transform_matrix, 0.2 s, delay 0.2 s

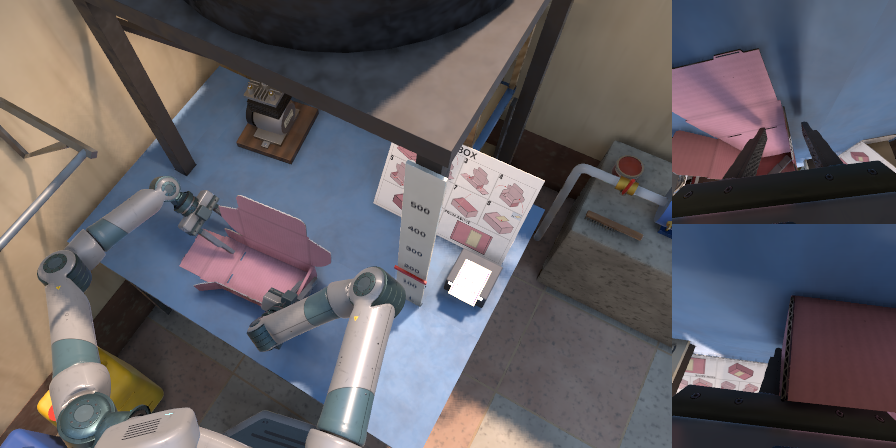R 600 -16 29, 82 -14 -56, 18 98 2, 10. L 664 237 35, -9 -69 -72, 98 -19 6, 64. Base. Camera 103 -349 1548, 41 19 -89, 29 -96 -7
right matrix: -0.547 0.178 0.818 0.600 0.114 0.984 -0.138 -0.016 -0.829 0.018 -0.558 0.029; gripper: 0.010
left matrix: 0.179 0.980 -0.091 0.664 0.696 -0.191 -0.692 0.237 -0.695 0.061 -0.716 0.035; gripper: 0.064
base: 0.000 0.000 0.000

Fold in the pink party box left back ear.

right matrix: -0.439 0.199 0.876 0.603 0.094 0.980 -0.176 -0.018 -0.893 0.005 -0.449 0.011; gripper: 0.008
left matrix: 0.213 0.975 -0.067 0.630 0.686 -0.198 -0.700 0.261 -0.695 0.103 -0.711 0.029
base: 0.000 0.000 -0.001
